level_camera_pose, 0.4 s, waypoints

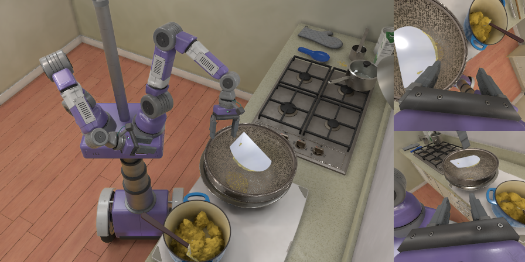R -183 1131 941, 81 51 28, 36 -7 -93, 46. L 109 1125 996, -9 90 -43, -93 -23 -28, 86. Camera 1462, 0 74 67, 100 0 0
R454783485581551528536493407046 L527781499491590457407477472086

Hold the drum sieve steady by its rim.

R489797503563555556571489431046 L540798512490599490406487469086
